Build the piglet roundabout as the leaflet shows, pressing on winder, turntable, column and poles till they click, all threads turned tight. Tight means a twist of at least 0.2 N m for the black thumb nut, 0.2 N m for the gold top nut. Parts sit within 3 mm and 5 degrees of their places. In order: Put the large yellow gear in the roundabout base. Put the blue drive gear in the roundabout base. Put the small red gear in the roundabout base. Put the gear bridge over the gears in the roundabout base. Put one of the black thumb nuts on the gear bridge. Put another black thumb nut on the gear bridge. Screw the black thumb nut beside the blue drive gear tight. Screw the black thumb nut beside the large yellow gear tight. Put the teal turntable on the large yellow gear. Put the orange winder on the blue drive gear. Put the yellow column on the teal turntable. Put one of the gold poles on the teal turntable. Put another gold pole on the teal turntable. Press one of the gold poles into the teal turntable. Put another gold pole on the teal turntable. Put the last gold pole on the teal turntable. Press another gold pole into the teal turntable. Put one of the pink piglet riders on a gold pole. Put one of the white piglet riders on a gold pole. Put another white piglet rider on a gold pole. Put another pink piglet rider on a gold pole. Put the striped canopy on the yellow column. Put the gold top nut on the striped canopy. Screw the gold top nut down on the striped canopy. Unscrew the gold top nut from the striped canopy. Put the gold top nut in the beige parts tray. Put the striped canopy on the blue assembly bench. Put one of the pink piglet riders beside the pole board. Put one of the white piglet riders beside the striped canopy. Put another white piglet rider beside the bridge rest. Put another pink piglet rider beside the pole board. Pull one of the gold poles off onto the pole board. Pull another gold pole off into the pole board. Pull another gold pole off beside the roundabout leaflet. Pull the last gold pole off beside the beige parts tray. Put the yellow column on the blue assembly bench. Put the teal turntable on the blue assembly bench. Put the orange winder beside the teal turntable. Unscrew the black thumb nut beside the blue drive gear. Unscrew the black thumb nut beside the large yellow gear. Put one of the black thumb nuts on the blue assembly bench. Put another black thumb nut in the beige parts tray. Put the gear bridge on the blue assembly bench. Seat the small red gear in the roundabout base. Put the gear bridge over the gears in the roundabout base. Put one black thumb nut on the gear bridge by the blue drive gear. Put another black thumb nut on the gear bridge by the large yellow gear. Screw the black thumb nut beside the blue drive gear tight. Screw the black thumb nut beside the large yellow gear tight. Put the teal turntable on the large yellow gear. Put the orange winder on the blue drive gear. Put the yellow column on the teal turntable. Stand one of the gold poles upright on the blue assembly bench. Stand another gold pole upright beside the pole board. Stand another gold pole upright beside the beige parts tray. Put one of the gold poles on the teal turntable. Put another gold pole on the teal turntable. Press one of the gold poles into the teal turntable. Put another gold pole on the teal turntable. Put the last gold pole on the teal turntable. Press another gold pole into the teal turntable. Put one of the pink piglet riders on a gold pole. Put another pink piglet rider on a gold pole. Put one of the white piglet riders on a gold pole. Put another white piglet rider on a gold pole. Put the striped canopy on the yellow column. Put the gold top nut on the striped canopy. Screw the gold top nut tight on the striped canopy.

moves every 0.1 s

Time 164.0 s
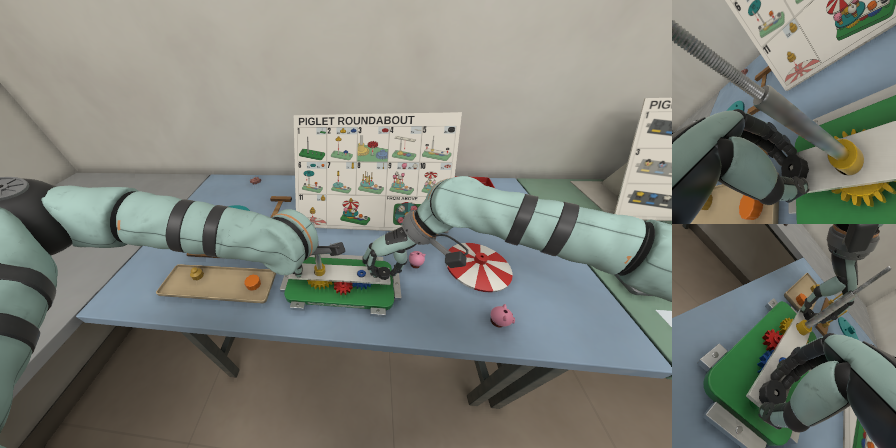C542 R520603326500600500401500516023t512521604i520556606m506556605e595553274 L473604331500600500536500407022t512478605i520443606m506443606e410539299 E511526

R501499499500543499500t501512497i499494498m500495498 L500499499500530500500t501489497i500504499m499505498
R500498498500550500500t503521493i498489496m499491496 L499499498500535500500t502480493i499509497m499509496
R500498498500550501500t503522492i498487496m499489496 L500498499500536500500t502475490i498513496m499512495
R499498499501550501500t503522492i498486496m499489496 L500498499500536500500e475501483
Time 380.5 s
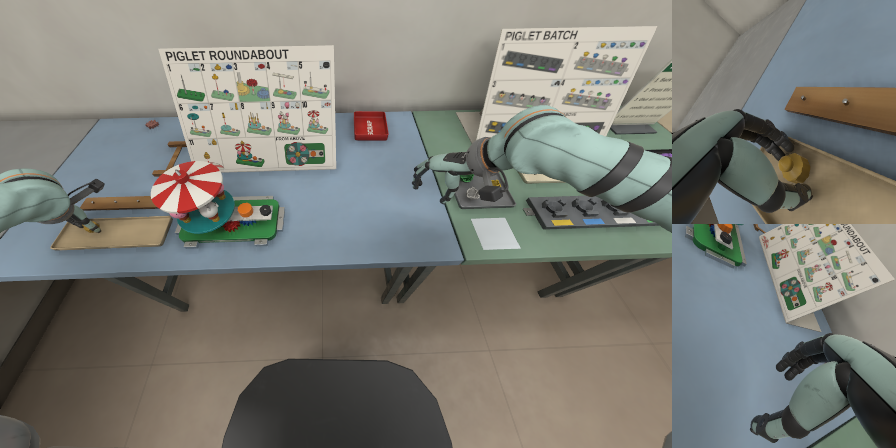C557 R551599334500600500430501571051t513508605i520571605m505571606e621556268 L347625329500600500591500459036t513485604i520436605m505436605e368548251 E501546

hold
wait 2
Lt500497500i500503500m500503500
Lt500495500i500505500m500505500
hold
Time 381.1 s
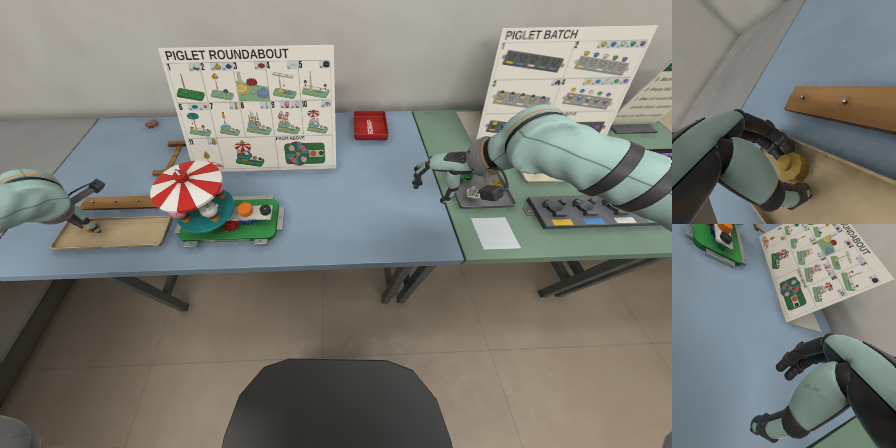C557 R551598334500600500430500571051t513508605i520571605m505571606e622556268 L347625329500600500591500459031t513483604i520439605m505438605e368548251 E501546

Lt500496500i500505500m500505500
Lt500497500i500505500m500505500
Lt500497500i500505500m500505500
Lt500496500i500505500m500505500
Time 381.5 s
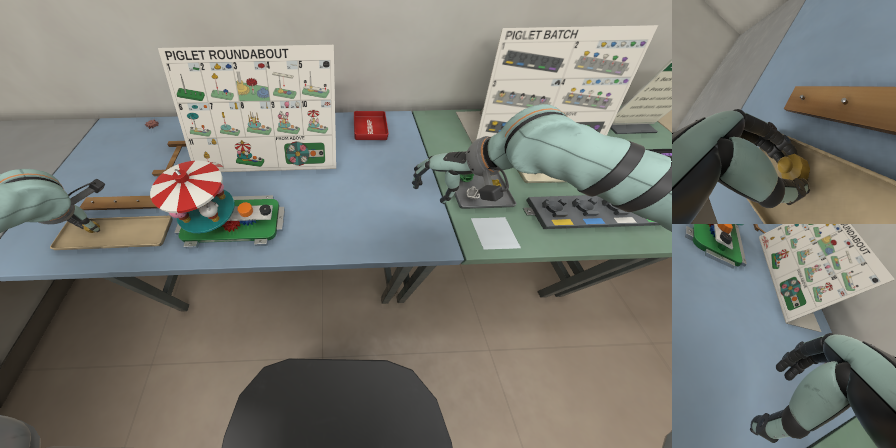C557 R551598334500600500430500571051t513508605i520571605m505571606e621556268 L347625329500600500591500459023t513479604i520444605m505444605e368548251 E501546

Lt500501500i500499500m500505500
Lt500497499i499502499m500501499
Lt501492498i499504499m500502498
L501496499t501489498i499505499
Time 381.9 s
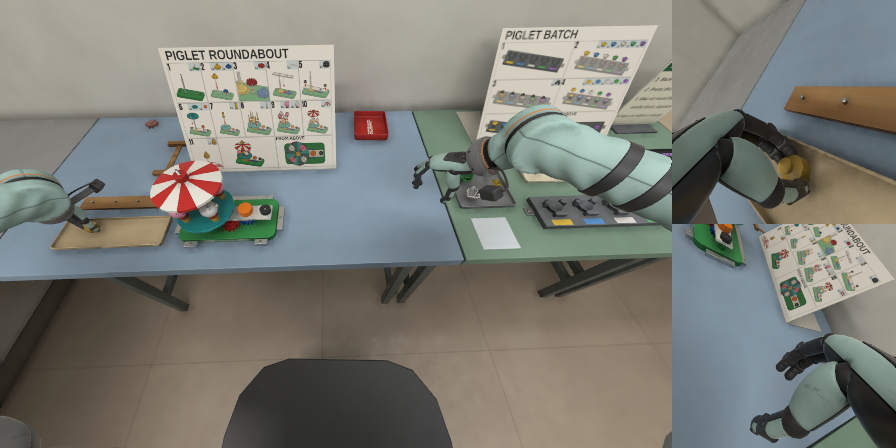C557 R551598334500600500430500571051t513508605i520571605m505571606e621556268 L347625329500600500591500459021t513479604i520445605m505446605e368548251 E501546

L501485499t500492498i500503499m500502499
L504472499500501500500i500504499
L520468500500504500500m500503500
L536470501500507500500t501492499i499505499m500504499
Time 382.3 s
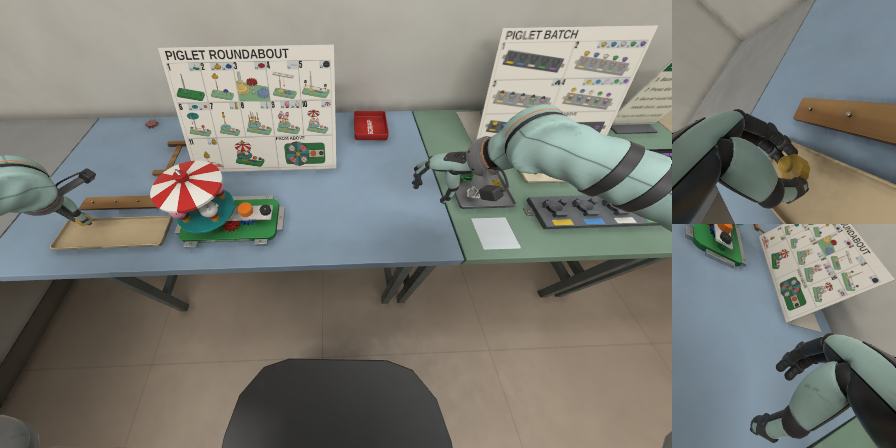C557 R551598334500600500430500571051t513508605i520571605m505571606e622556268 L351615329500600500590500457021t512478604i520445605m505445605e368542249 E501546

L544471503500509500500i499506499
L546472503500509500500t501490498m500505498
L546472503500509500500
L546472502499509499500t501488497i499507498m500506498
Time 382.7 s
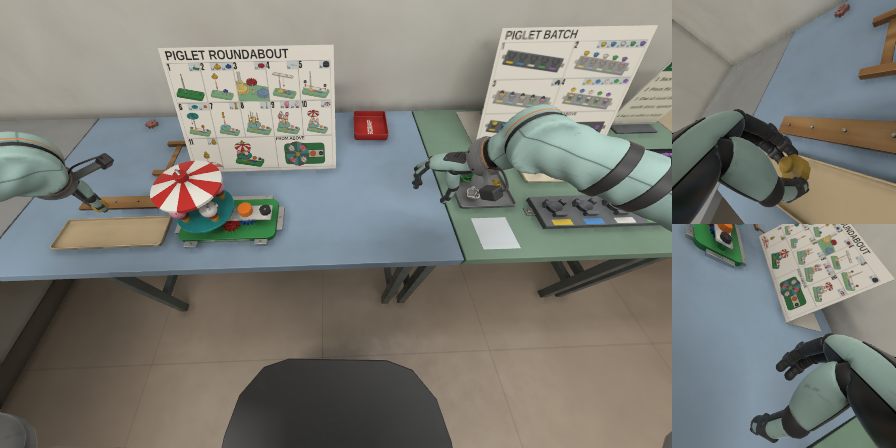C557 R551598334500600500430501571051t513508605i520571605m505571606e621556268 L370603331499600501584501445020t513478604i520445606m506446605e368538248 E501546

L547472502499509499500
L547472503500510500500
L547473503500510500500
L547473503500509499500
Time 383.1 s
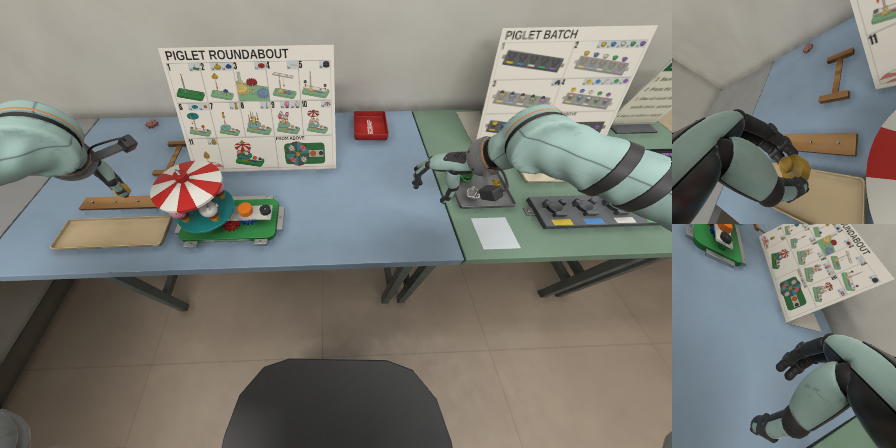C557 R551598334500600500430500571051t513508605i520571605m505571606e621556268 L391592332499600501575501434020t513478604i520446605m506446605e369537252 E501546

L547472503499509499500
L546472502499509499500
L546473502500509500500
L544475503500509500500
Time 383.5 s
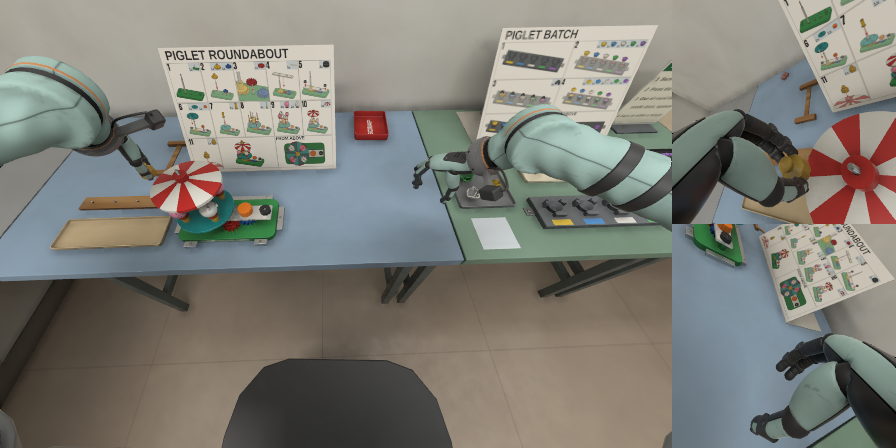C557 R551598334500600500430501571051t513508605i520571605m505571606e621556268 L411580333500600500565501424020t513478604i520446605m506446605e373538262 E501546

L535484502500507499500
L524495500500505499500
L512499499
hold
